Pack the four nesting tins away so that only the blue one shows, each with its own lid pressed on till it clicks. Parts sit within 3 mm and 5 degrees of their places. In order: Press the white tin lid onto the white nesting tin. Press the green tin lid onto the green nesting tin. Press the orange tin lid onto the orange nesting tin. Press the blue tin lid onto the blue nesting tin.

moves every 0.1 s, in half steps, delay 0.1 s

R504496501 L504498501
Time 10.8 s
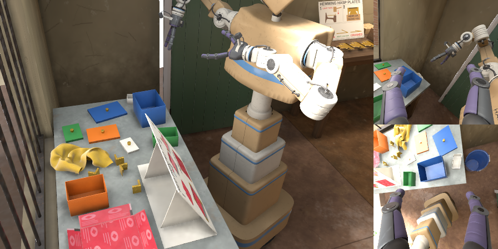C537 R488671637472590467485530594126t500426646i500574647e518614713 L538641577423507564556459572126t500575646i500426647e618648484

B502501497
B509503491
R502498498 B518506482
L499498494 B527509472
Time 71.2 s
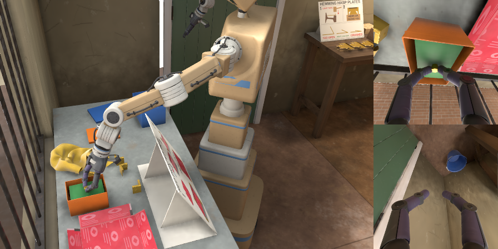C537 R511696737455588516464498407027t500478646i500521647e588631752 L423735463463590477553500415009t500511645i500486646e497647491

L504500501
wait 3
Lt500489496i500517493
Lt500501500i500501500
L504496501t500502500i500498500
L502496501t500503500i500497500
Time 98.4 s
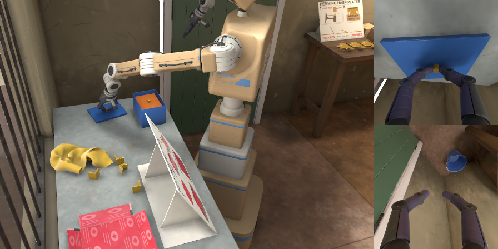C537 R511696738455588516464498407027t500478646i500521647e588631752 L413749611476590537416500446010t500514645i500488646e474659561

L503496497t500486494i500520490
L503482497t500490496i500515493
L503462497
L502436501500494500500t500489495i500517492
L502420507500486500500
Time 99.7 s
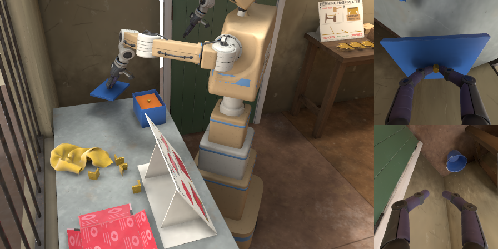C537 R511696738455588516464498407027t500478646i500521647e588630752 L422717619457590511475500403009t500513645i500488646e473638564

L599476477501442498500e508474529
L610488470500444500500e513462537
L613496465498448499500e517458539
L613496463499450497500e521458545
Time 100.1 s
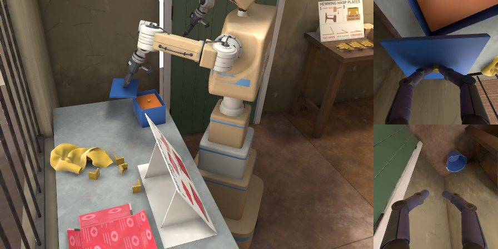C537 R511696738455588516464498407027t500478646i500521647e588630752 L439714614455589497509501400009t500513645i500488646e474634567

L597496465499458497500e523458541
L579498469497468497500e522464537
L552500477497478497500e516478526
L527500487499488497500e511488517
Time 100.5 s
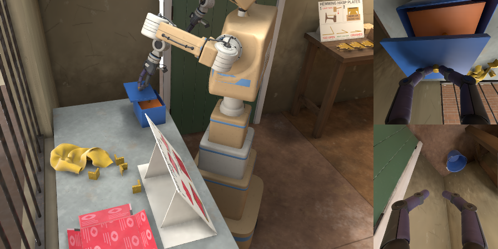C537 R511696738455588516464498407027t500478646i500521647e588630752 L458714608458589484536501407009t500513645i500488646e479624575

L511500494e505494509
L506498496
hold
hold
hold
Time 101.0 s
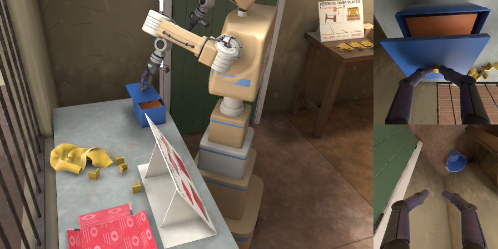C537 R511696738455588516464498407027t500478646i500521647e588630752 L459714607459590483538500408009t500513645i500488646e479623576

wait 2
L501498496
hold
L501498498
L501498498
hold
L506498496
L524496494501500503500e508492512
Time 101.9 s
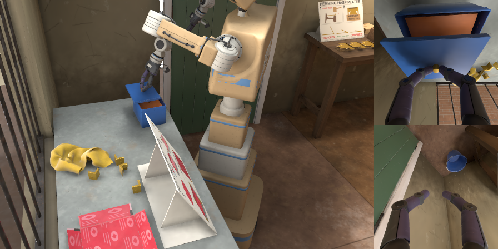C537 R511696738455588516464498407027t500478646i500521647e588630752 L460714607459590483538500408009t500513645i500488646e479623576

L543498493502500505500e517480522
L545510494502500505500e522484532
L532522495500500504500e518494531
L515528495e513502527
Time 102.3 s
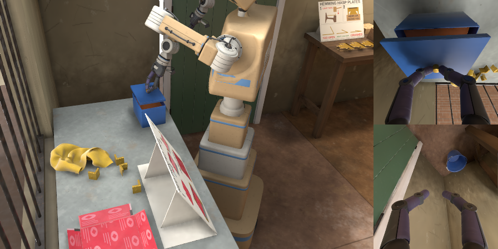C537 R511696738455588516464498407027t500478646i500521647e588630752 L467716607456588484538502408009t500513645i500488646e483620581

L506530496e511502521
L501522496e506504513
L501514498e502508507
L498506499e499506502
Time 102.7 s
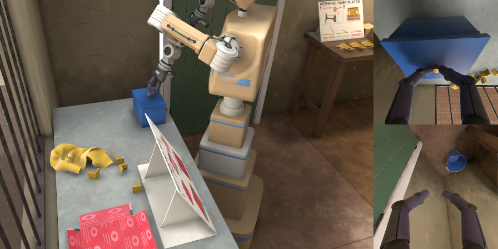C537 R511696738455588516464498407027t500478646i500521647e588630752 L467721606456588484538502408009t500513645i500488646e484621584

L496502500501500498500
L496502499500500496500
L498504499500500496500
L499510497
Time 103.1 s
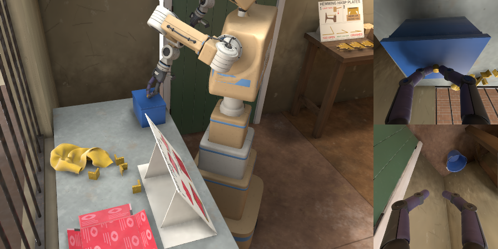C537 R511696738455588516464498407027t500478646i500521647e588630752 L467723607458589484538501408009t500513645i500488646e484622584

L501514498499500497500
L501518498
L503524499
L501524496
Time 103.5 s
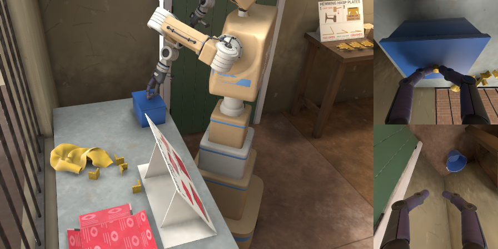C537 R511696738455588516464498407027t500478646i500521647e587630752 L467725607458589483538500408009t500513645i500488645e484624584

hold
L501512498
L501502498
L501498496
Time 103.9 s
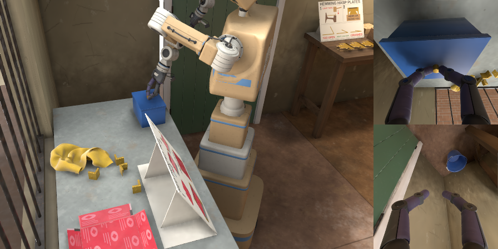C537 R511696738455588516464498407027t500478646i500521647e587630752 L467725607459590483538500408009t500513645i500488645e483624584

L501494496
L501488496502500501500
L501482496
L501478498
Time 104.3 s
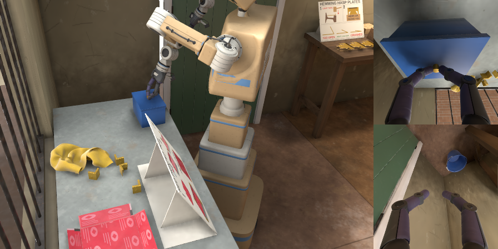C537 R511696738455588515464498407027t500478646i500521647e588630752 L466724607459590483538500408009t500513645i500488646e483623583

L503478499
L503482499
hold
hold
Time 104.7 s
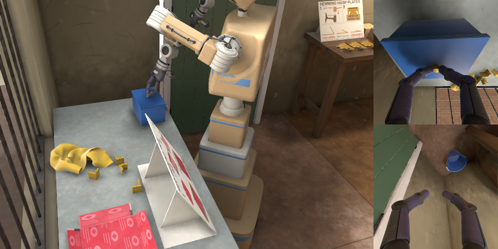C537 R511696738455588516464498407027t500478646i500521647e588631752 L466721607459590484538500408009t500513645i500488646e483621582

L503490497
hold
hold
L503494499
